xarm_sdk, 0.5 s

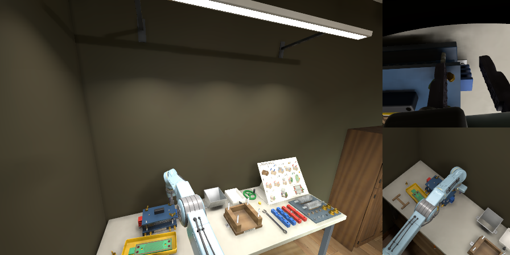R 793 78 94, 7 2 -100, 13 -99 -1, 39. Base. Camera 34 161 772, 94 -27 -22, -28 -96 0
arm.set_servo_cartesian([792.8, 77.7, 94.5, -179.4, -3.9, 7.5])
arm.set_gripper_position(461)
base.move(0.0, 0.0, 0.0)

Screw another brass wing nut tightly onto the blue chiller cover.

arm.set_servo_cartesian([771.4, 104.1, 117.1, -180.4, -0.6, 22.9])
arm.set_gripper_position(522)
base.move(-1.2, -0.2, -0.2)
